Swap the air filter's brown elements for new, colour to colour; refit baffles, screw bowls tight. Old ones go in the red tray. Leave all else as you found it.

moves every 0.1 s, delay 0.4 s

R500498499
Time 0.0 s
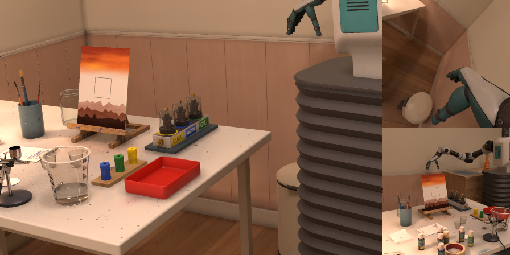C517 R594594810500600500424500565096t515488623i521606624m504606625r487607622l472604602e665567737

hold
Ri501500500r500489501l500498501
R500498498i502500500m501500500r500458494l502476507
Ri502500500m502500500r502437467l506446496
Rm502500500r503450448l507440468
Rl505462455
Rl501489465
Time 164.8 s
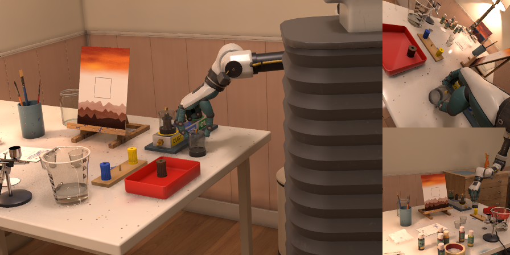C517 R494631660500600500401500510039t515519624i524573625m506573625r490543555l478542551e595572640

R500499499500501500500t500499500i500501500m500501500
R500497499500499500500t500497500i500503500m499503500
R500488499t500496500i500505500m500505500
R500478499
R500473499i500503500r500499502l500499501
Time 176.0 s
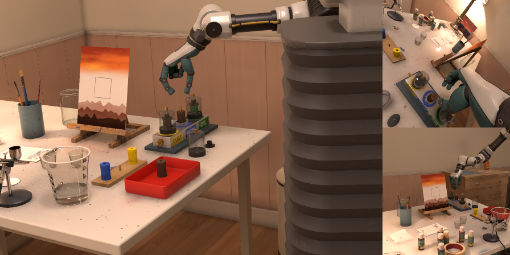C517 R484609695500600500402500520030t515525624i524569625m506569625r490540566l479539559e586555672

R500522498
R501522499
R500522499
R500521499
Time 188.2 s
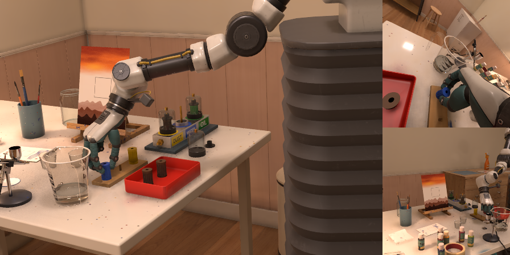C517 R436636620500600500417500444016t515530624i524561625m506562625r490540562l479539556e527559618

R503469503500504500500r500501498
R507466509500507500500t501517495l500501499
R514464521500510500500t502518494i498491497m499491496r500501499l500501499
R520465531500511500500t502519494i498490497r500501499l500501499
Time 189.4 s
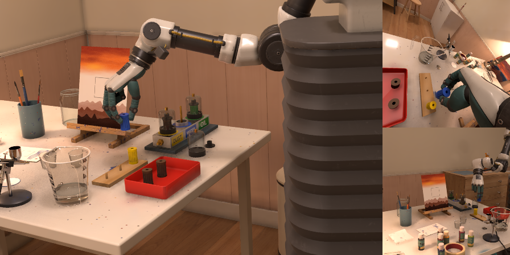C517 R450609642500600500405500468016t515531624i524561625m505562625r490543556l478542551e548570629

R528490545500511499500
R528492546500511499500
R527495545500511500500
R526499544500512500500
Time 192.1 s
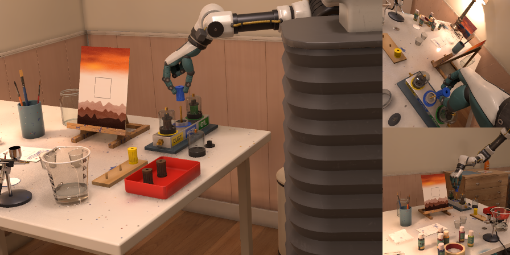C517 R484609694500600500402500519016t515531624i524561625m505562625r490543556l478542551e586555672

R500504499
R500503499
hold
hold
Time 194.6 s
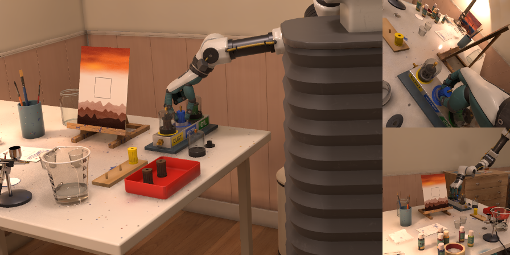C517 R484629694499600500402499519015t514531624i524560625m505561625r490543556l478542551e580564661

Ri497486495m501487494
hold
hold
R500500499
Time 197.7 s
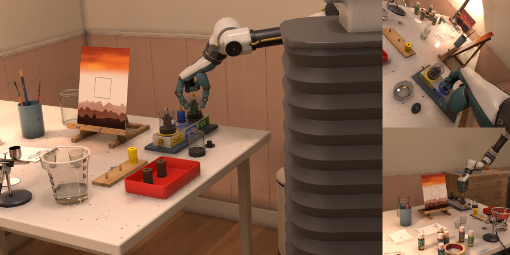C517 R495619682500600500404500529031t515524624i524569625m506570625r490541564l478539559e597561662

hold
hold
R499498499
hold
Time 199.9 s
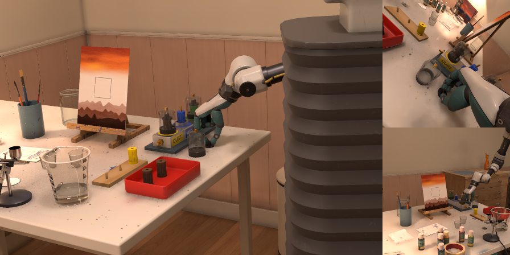C517 R503642675500600500407500536014t515534623i523563625m506562624r490540565l479539558e599570644

hold
hold
R500499499
hold
hold
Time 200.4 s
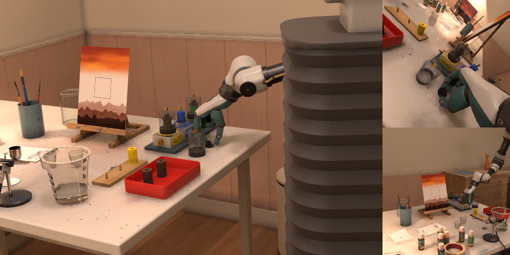C517 R503642675500600500407500536022t515528624i524565625m506565625r490540566l479539559e599570644

R498500499t500504500i500495500m500496500
R497500500
Rt500504500i500495500m500496500
R499499499t500504500i500495500m500495500
Ri500496500
Rt500504500i500499500m500496500
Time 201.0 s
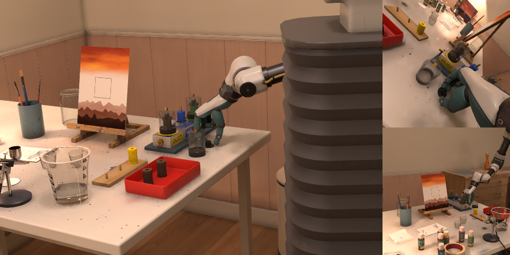C517 R503642675500600500407500536018t515530624i524563625m506563625r490540566l479539559e599570644

Rt501504499i499497499m500499499
Rt501509497i498494498m500497498r500500497l500500498
Rt502514495i498491496m500495497l501500497
Ri498491497m500496498r500500497
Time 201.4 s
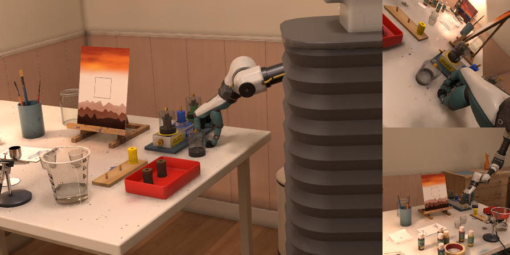C517 R503642675500600500407500536010t515533624i524559626m506558625r490540566l479539559e599570644

R500497499r500500497l501501497
R499488499500499500500r500500497
R498477501500498500500t502508497i499493497m500498499r500500497l500500498
R494466506500497500500r500500497l500500498
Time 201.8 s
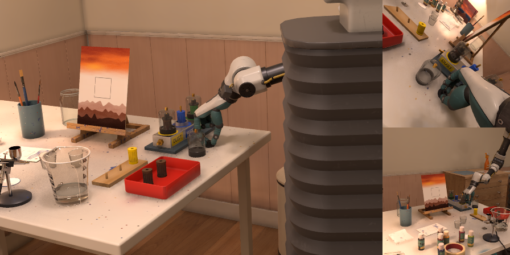C517 R503642675500600500407500536008t514535624i524559626m506556624r490540563l479539557e599570644

R489460510500496500500l500500498
R483459515500495499500t502508498r500501498l500501498
R478461520500495499500
R473464524500495500500
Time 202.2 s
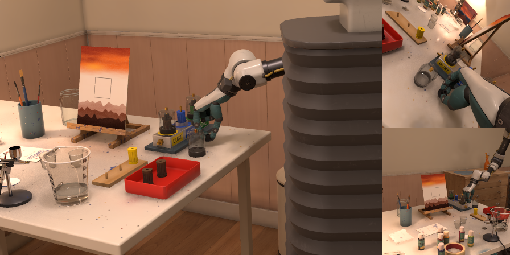C517 R502634676500600500406500534008t514535623i524559626m506557624r490540559l479540554e601567649

R473469525500496500500r499501499l500501499
R475478524500496500500
R478487520500495500500
R486497513500496500500r500501499
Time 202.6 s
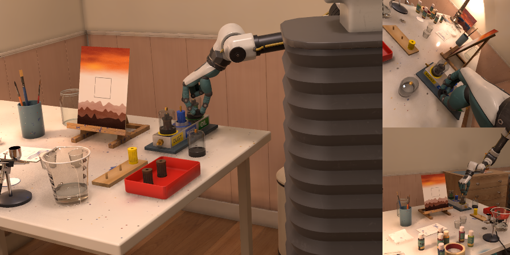C517 R495619683500600500404500527008t514535624i524559625m506556624r491541558l479541552e598562661

R494505505500497500500
R499508501t502509497r500502499
R500506500t502510497i498492498m499497499
R500503499
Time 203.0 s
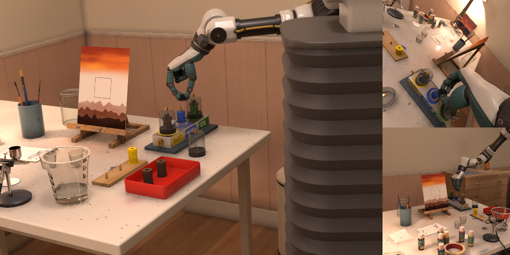C517 R485612693500600500402500521008t514535624i524559625m506556624r490541557l478542551e588556670

hold
hold
hold
R500499499
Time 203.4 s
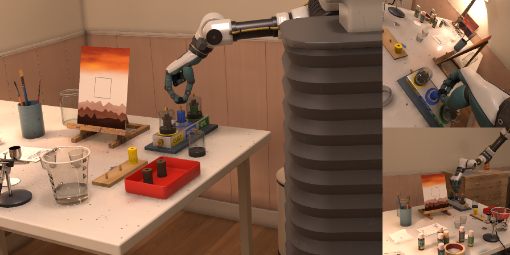C517 R485615694501600500402501519008t514535624i524559626m506556624r490543556l478542551e585558669

R500501499501500500500
R500502499
R500502499
R500502499
R500502498
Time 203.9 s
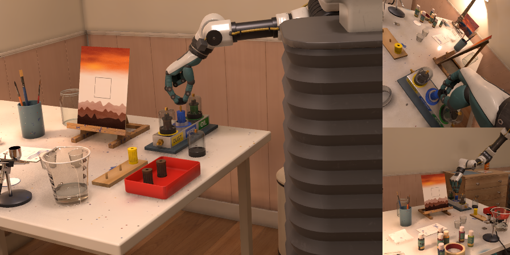C517 R485616694500600500402500519008t514535624i524559626m506556624r490543556l478542551e585558669

R499502498
R500503499
R500505499t502511497i499492497
R501505499500500500500t502512496i498490497m500496499
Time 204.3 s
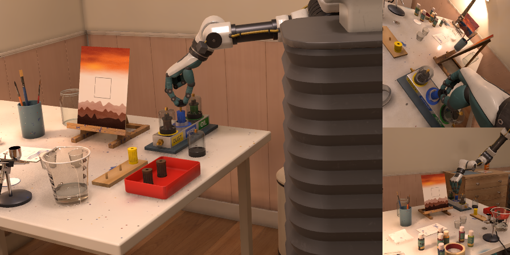C517 R485617695500600500402500519008t514535624i524559626m506556624r490543556l478542551e585559668

R501505499t502513495m500496498
R502507500
R501508500i498490496
R501509499
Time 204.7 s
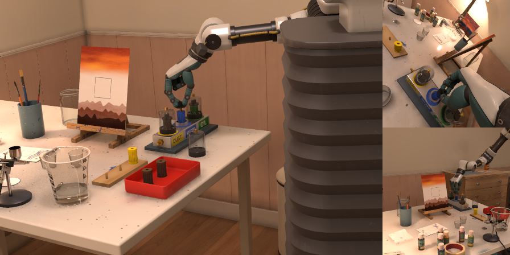C517 R484618694500600501402500519007t514536624i524560626m505555624r490543556l478542551e584560667

R501509499
R502509499
R502509499
R501509499
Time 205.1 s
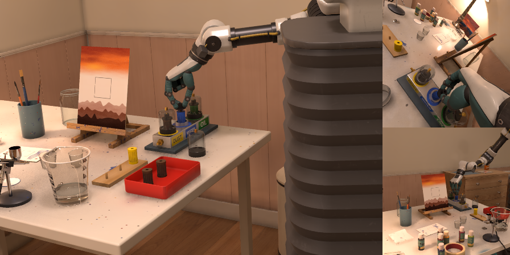C517 R484620694499600501402499519007t515536623i524560626m506555623r490543556l478542551e584560666

R502509499
R502511500
R502512500
R499500500500500500500
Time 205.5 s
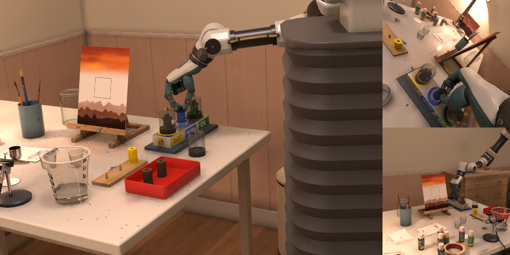C517 R484622694499600501402499519007t514535623i524559626m506555623r490543556l478542551e583561665

hold
hold
hold
hold
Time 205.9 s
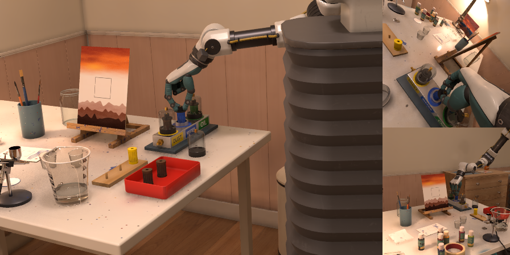C517 R484622694498600500402498519007t514535623i524559626m506555623r490543556l478542551e583561665

R499500499
R499499499
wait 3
R499499499500499499500t502514496m500498499
R499499499500498498500t501505498i500499499m501506501r500499502l500500501
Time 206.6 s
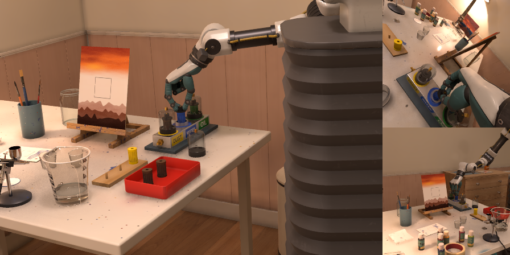C517 R484622694498600500402498519007t514534623i524559625m506554623r490543556l478542551e583561665

R499499499500500498500t501488501i501514501m501520503r500499504l501497503
R499498499t501476501i501523500m501525502r500496507l501498507
R499490499t500475501i500525500m500525501r500498507
R500480499500499500500t500485500i499514499m500514500r500499505l500500504
R501475496500493500500m500506500r500500502
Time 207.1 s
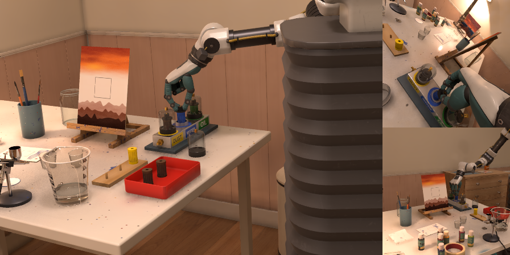C517 R484622694500600500402500517009t514534623i524559625m506558623r490543557l478541552e583561665

R503477491500486500500m500501500r500500502l500500501
R505481483500483500500
R508486475500483500500
R511492467500483500500i500499500
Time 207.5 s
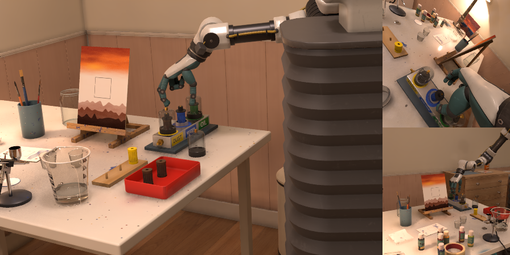C517 R483617694501600500401500516060t515510624i524584625m506585625r490540565l479539558e583559667

R512498463500483500500
R512505461499482500500
R512510462499482499500
R512514464500483499500
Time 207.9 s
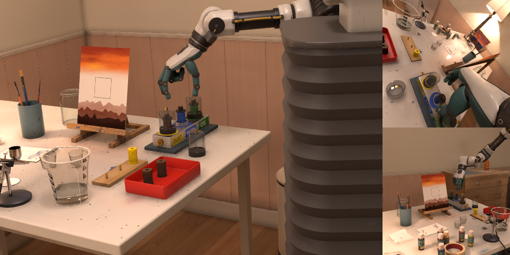C517 R486610684500600501401500489061t515509624i524585625m506585625r490540566l478539559e589553673

R511517467500483500500
R508518474499483500500
R506516481499484500500
R503509489500489500500
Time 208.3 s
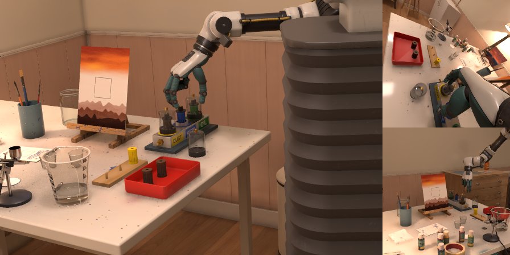C517 R491613670500600501406501466061t515509624i524584625m506585625r490540566l478539559e591556670

hold
hold
hold
R500507500
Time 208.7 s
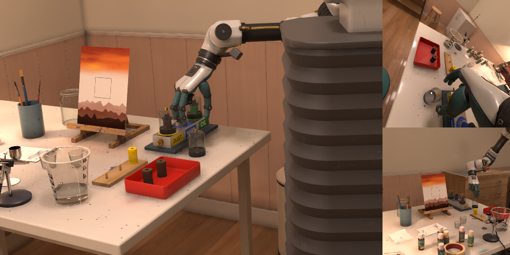C517 R494620660500600500416500445061t515509624i524584625m506585625r490540566l478539559e590562663

R500515500
R500518499
R500517499
R500514499
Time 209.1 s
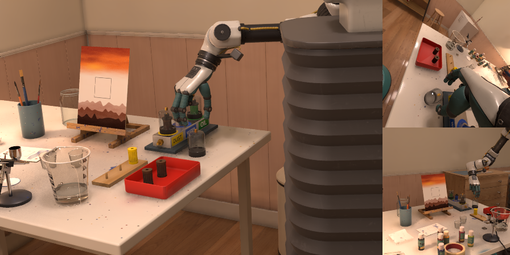C517 R494621660500600500417500444061t515509624i524584625m506585625r490540566l478539559e590562662

R500511499
R500505499
hold
hold
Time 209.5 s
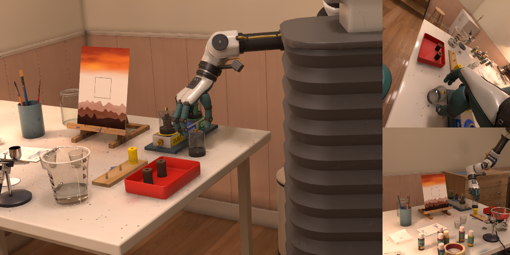C517 R494629660500600500417500444061t515509624i524584625m506585625r490540566l478539559e588565658

R500499499t500506500i500494500m500494500
Rt500512500i500488500m500488500
Rt500512500i500488500m500488500
Rt500510500i500495500m500493500
Rt500499500i500499500m500499500
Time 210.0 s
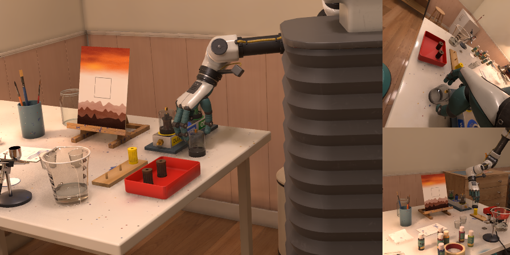C517 R494631660500600500417500444058t515510624i524583625m506584625r490540566l478539559e588566657

Rt501507499i499496499m500497499r500500499
Rt501515497i499492499m500493498r500500497l501500497
Rt502521495i499490498m499491497
Rt501519496r500500497
Rt501520496i499488498m500489497r500500497l501500498
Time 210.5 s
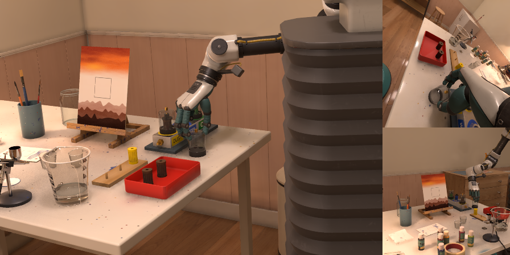C517 R494631660500600500417500444043t515517625i524575626m506574626r490540566l478539559e588566657

Rr500500497l500500498
Rr500500497l500500498
Rr500500497l500500498
R500497499
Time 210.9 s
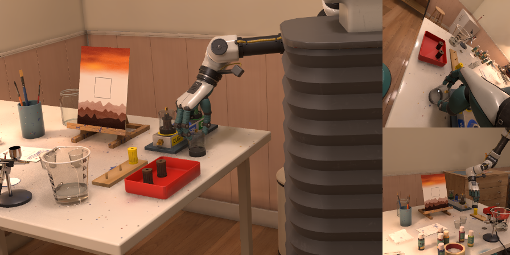C517 R494631660500600500417500444040t515519624i524574625m506573625r490540562l479539556e588566657

R500487499500498499500r500501498l500501498
R499476501500496499500
R497464506500495500500
R495457513500495500500t502521495r500501499l500501499
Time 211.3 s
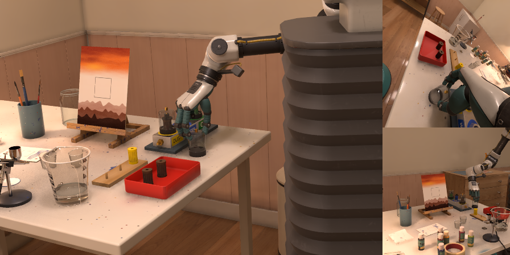C517 R494631660500600500417500444040t515519624i524574625m507573625r490540559l479539553e588566657

R492455521500496500500
R490457528499496500500
R488462534499495500500r499501499l500501499
R487466538500495500500
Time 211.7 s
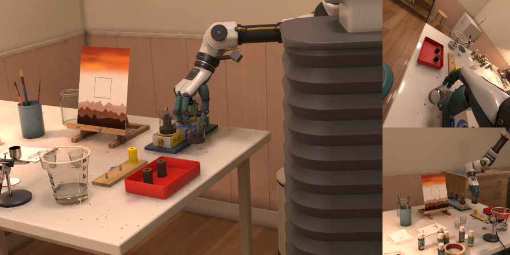C517 R493620662501600501421501439040t515519624i524574625m507573625r490541558l478540552e588562663

R486472541500495500500
R486481542500495500500
R488493535500495500500
R491504525500495500500
